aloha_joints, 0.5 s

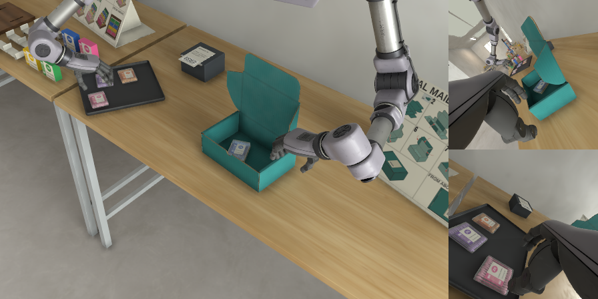R joints -20 58 50 -98 101 2, 106 -569 909, -12 13 -98, -69 70 18, 65, tips 15 7 124, 24 87 125, 5 86 125, -14 87 122, -36 87 110. L joints -8 21 99 -109 105 79, 265 165 987, -10 -24 -97, 35 90 -26, 52, tips 15 -13 124, 23 -80 126, 5 -80 125, -14 -81 122, -35 -81 109. Torso joints 626. Base. Camera 1239 415 1915, -67 -31 -67, -42 91 0
[-0.133, 0.365, 1.725, -1.895, 1.826, 1.382, 0.54, 0.015, -0.013, 0.124, 0.023, -0.080, 0.126, 0.005, -0.080, 0.125, -0.014, -0.081, 0.122, -0.035, -0.081, 0.109, -0.354, 1.010, 0.872, -1.717, 1.767, 0.040, 0.68, 0.015, 0.007, 0.124, 0.024, 0.087, 0.125, 0.005, 0.086, 0.125, -0.014, 0.087, 0.122, -0.036, 0.087, 0.110, 0.626, 0.000, 0.000, 0.000]

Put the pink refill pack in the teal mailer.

[-0.133, 0.365, 1.724, -1.895, 1.827, 1.382, 0.54, 0.015, -0.013, 0.124, 0.024, -0.081, 0.125, 0.005, -0.080, 0.125, -0.014, -0.081, 0.122, -0.035, -0.080, 0.109, -0.336, 1.007, 0.852, -1.746, 1.769, 0.027, 0.68, 0.015, 0.007, 0.124, 0.024, 0.087, 0.125, 0.005, 0.086, 0.125, -0.015, 0.087, 0.122, -0.036, 0.086, 0.110, 0.626, 0.000, 0.000, 0.000]
